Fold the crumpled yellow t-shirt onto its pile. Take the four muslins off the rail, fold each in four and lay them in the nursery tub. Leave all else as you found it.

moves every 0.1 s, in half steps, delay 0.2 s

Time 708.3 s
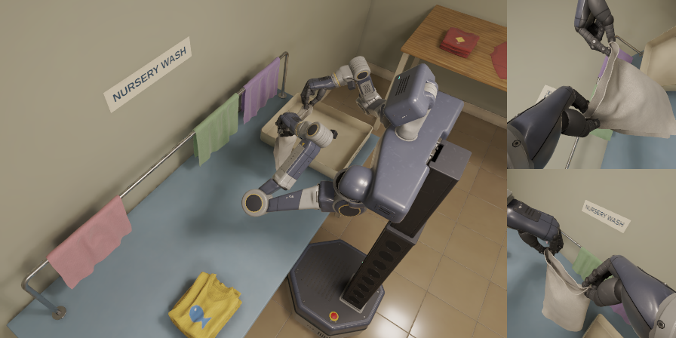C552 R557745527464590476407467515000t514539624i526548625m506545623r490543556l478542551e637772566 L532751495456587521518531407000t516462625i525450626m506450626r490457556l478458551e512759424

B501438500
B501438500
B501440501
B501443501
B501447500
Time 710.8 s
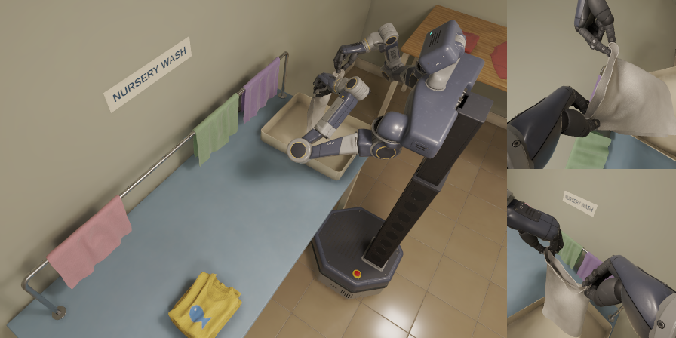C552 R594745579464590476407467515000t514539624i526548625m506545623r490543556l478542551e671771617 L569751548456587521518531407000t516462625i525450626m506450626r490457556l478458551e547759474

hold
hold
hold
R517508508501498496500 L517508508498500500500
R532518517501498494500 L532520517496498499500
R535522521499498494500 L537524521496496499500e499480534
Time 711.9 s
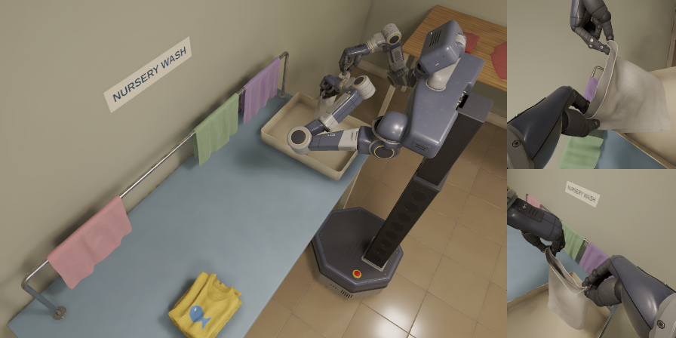C552 R604753586472593475404475512000t514539624i526548625m506545623r490543556l478542551e681778612 L579759554457589514521525406000t516462625i525450626m506450626r490457556l478458551e548755484

R519536511499498490500 L519536511492496497500
R517538508499498490500 L519538511492498497500
R515542506499498490500 L517540508492498499500
R511540506501496490500 L513538506494496499500
R506524503501498494500 L508522501496498497500
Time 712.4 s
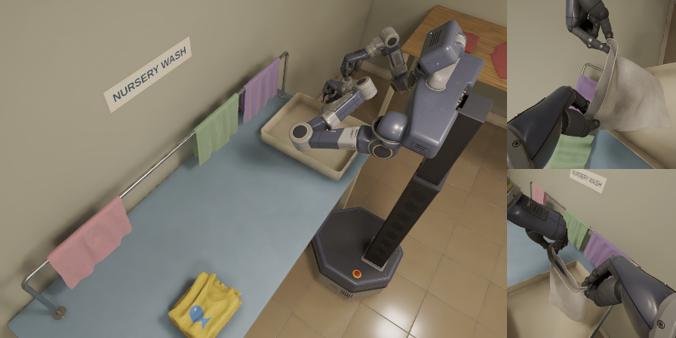C552 R609764589482595473402484510000t514539624i526548625m506545623r490543556l478542551e685785607 L584770557459591506525518405000t516462625i525450626m506450626r490457556l478458551e550758490

hold
L499500496
R501498496
hold
hold
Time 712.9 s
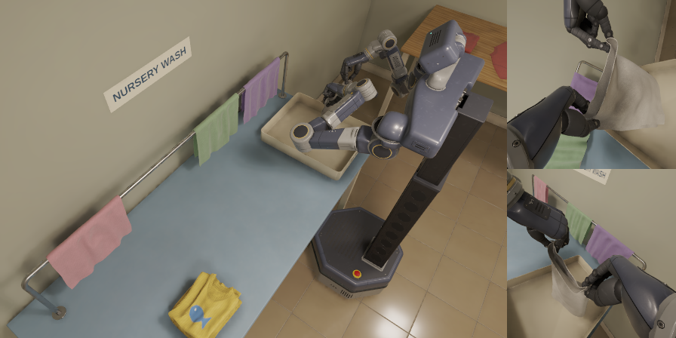C552 R609767589485595474401487509000t514539624i526548625m506545623r490543556l478542551e686786605 L585773558460591504526516405000t516462625i525450626m506450626r490457556l478458551e551759491

hold
R501498496 L501498496
hold
hold
hold
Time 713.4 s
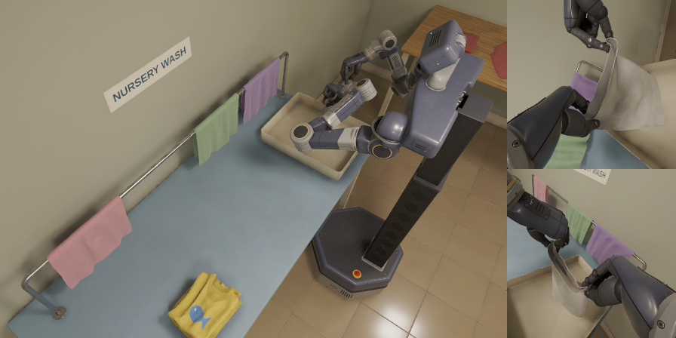C552 R609767589485595474401487509000t514539624i526548625m506545623r490543556l478542551e686786605 L585773558460591504526516405000t516462625i525450626m506450626r490457556l478458551e551759491

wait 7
R488518500 L490516501
R473538506 L477534503
R464538509 L471536504e493514461
R462530511 L469528508
R462522515 L466522511
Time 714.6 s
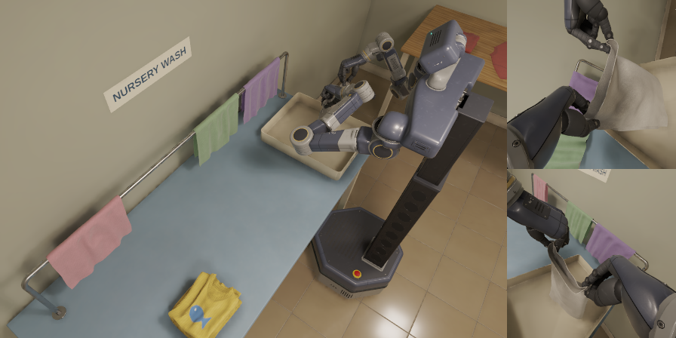C552 R605773590485595473401487509000t514539624i526548625m506545623r490543556l478542551e685790602 L581778558460591504526516405000t516462625i525450626m506450626r490457556l478458551e550762485

R459518519e487494508 L464518513
R455514522 L462514515
R454514524 L461514519
R456514526502500502500 L463514521502500500500
R458514526504500503500 L465514521
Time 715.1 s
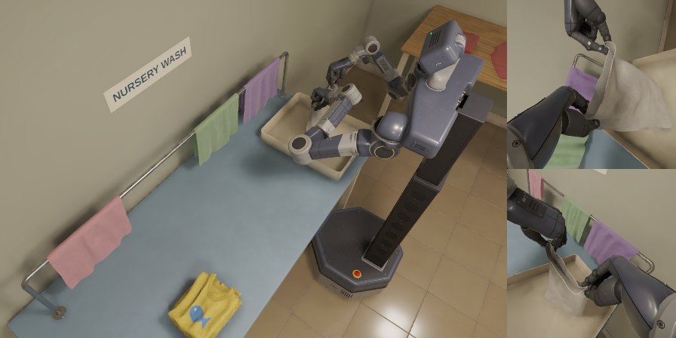C552 R593779596485595473401487509000t514539624i526548625m506545623r490543556l478542551e680789604 L571784563460592504526516405000t516462625i525450626m506450626r490457556l478458551e550765478

R460514527504500503500 L462514523502502498500e498500486
R462516527504500503500 L462514523e498500486
R462518527503500505500 L464514523504502499500e500504488
R460518525503500505500 L464516523504502499500
R462518525504500503500 L465518521503502496500
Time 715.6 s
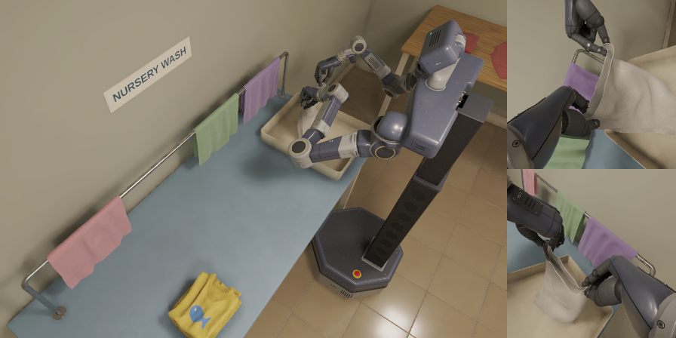C552 R581783604484596475401485508000t514539624i526548625m506545623r490543556l478542551e675787606 L560788570461592506525517405000t516462625i525450626m506450626r490457556l478458551e549765475

R464522525504500503500 L465520521503502496500
R464526525503498505500 L465522521504504499500
R464528523503498505500 L467524522504504499500
R466530524504498503500 L467526522503504496500
R469532522504498503500 L469528522503504496500e502504500
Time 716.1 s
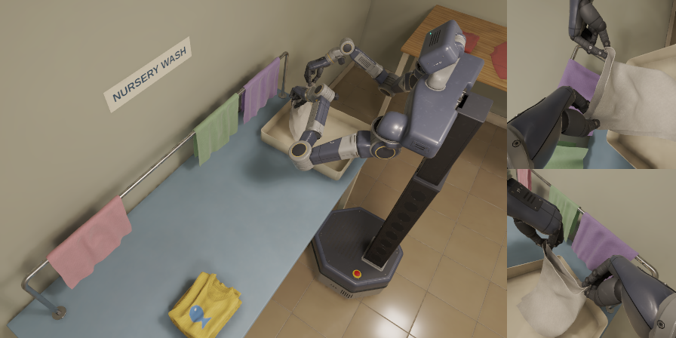C552 R570790612481596478402482506000t514539624i526548625m506545623r490543556l478542551e669786606 L550794577463593509523518404000t516462625i525450626m506450626r490457556l478458551e550768474

R469534522503498505500 L469530520505502497500e502504502
R471534520 L469534520505502497500e504506503
R473536518504498503500 L471536518503502496500
R473538517504496501500 L473536517503502496500
R475540517504496501500 L473538517503502496500
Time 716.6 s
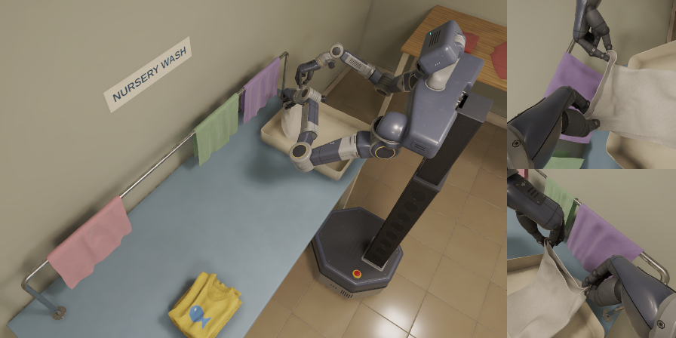C552 R561800618480596479402480504000t514539624i526548625m506545623r490543556l478542551e664785606 L541803583467594512521520404000t516462625i525450626m506450626r490457556l478458551e551769475

R478540515504496501500e481492503 L473542517503502496500
R480542513504496501500 L476544515501502496500
R482540514504498501500 L480542513501502496500
R489524507 L489524507
L498508500
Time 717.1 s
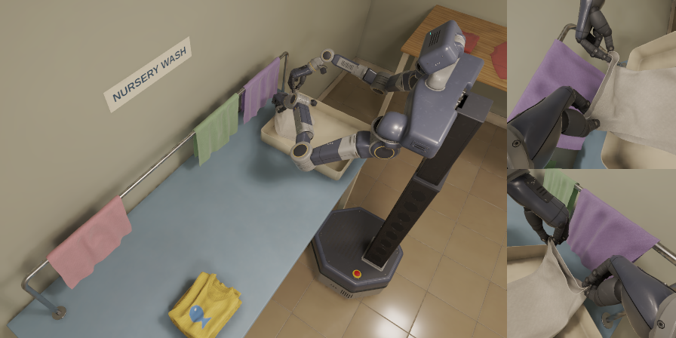C552 R554812623480596481402480499000t514539624i526548625m506545623r490543556l478542551e659783605 L533815589471595513521520404000t516462625i525449626m506451625r490457556l478458551e553772478

hold
hold
hold
L500498498
R511500495501498504500 L509498493504502501500
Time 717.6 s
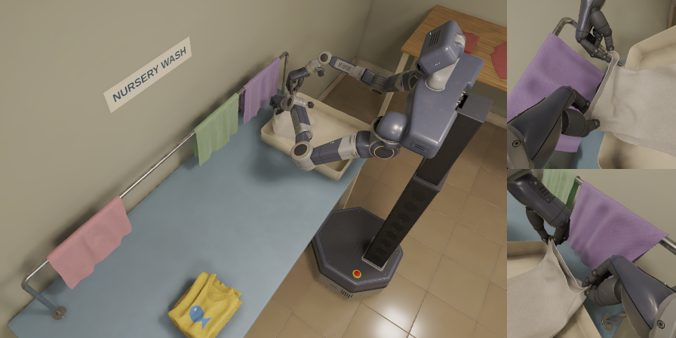C552 R553814624480596482402480499000t514539624i526548625m506545623r490543556l478542551e659784605 L533817589472595514520520404000t516462625i525449626m506451625r490457556l478458551e553772478

R530500488501496508500 L528498486510504501500
R545502484500494512500 L541500481512506500500e511526465
R547502482500494514500 L543500480514506500500e513526463
R543506484500496514500 L541504479514506500500
R540512485500496512500 L539510481512506500500
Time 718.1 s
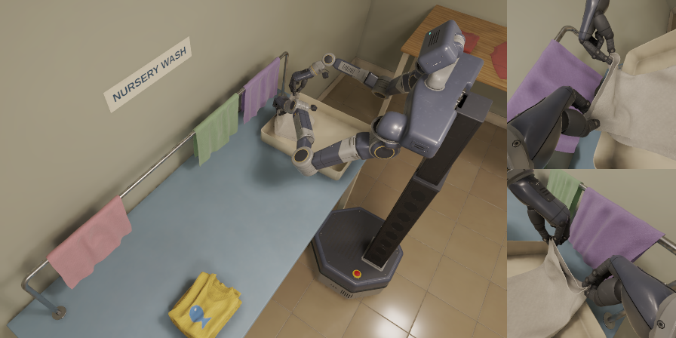C552 R559815622474595482404473496000t514539624i526549625m506545623r490543556l478542551e667791601 L539817587472594522517527405000t516462625i525449626m506451625r490457556l478458551e556778471

R540518485500496512500 L537516483512506502500
R540522485498496512500 L535522483512506502500
R538524485499494510500 L535526483512506500500
R534526487501494510500 L533526482510506499500
R532528488499496510500 L532528484510504499500
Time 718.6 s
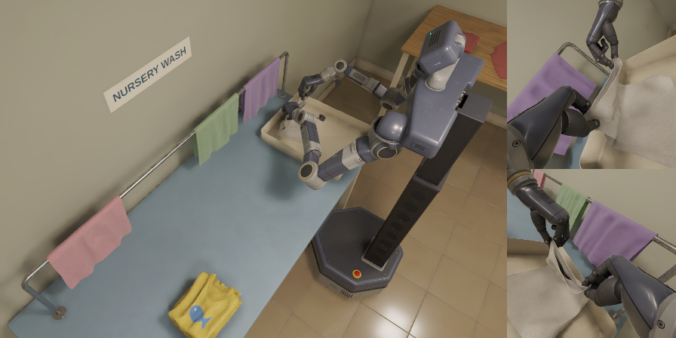C552 R570819618463591480408461493000t514539624i526549625m506545623r490543556l478542551e676799590 L549822583473590534512539408000t516462625i525449626m506451625r490457556l478458551e565789462

R530530490499498508500 L528532486510504499500
R530534490499498508500 L526534487508504499500
R528536490499496508500 L524536487508504499500
R523536491499496508500 L522538487508504501500
R521536493499498506500e510506485 L520538489506504501500
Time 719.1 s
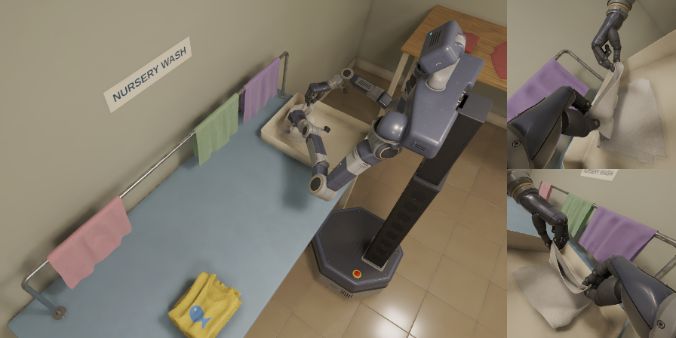C552 R578828615456587478412453490000t514539624i526549625m506545623r490543556l478542551e680805580 L557830580475586544508547412000t516462625i525449626m506451625r490457556l478458551e576797456

R519538493501498504500 L517538490506502499500
R519542495501498504500 L517540492506502499500
R513532496499498504500 L511530493504502501500
R506514497 L507514495
hold
